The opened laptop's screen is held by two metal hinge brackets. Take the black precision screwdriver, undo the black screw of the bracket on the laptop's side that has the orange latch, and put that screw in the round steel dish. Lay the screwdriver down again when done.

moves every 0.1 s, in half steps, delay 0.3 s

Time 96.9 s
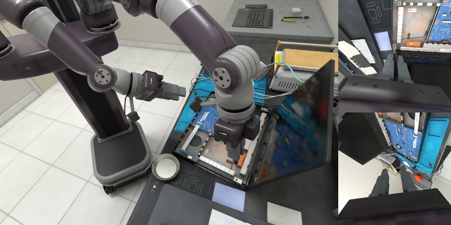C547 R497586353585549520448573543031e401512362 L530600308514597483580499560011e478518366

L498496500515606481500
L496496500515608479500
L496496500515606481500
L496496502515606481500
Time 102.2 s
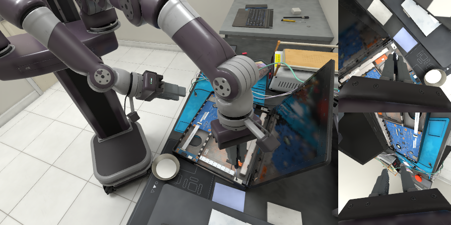C547 R497586353585549520448573543031e401512362 L531604306514597483404510476011e479524366

L494484504
L492468507502508498500
L492470507507546491500
L492486505513584485500
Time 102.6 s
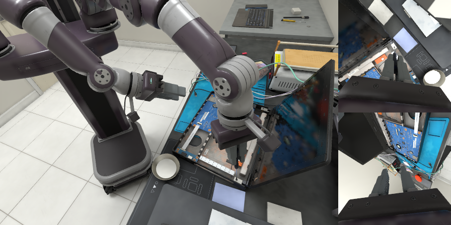C547 R497586352585549520448573543031e401512362 L530603307515597483404510475011e479523366

L496496502517602483500
L496498502517606481500
L498498502515608481500
L498496502515606483500
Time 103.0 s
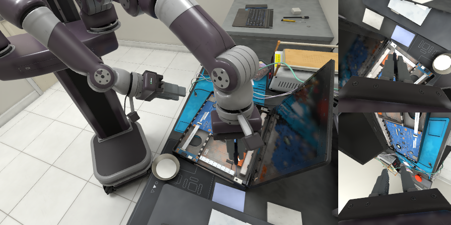C547 R497586353585549520448573543031e401512362 L530600307515598484406519528011e478519366

L498498504515606483500
L498498504515606481500
L498496504515606481500
L496496502517606481500
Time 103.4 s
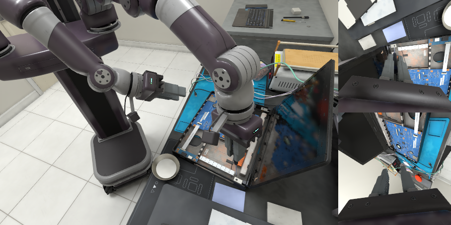C547 R497586353585549520448573543031e401512362 L530600307514598483460521589011e478519366

L498496500517606481500
L498498502515608481500
L498498502515608481500
L498496502515606481500
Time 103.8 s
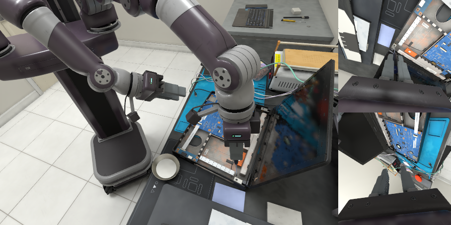C547 R497586353585549520448573543031e401512362 L530600307514598484540509591011e478519366

L496496500517606481500
L498496500517606481500
L498498500515606481500
L498498502515608481500
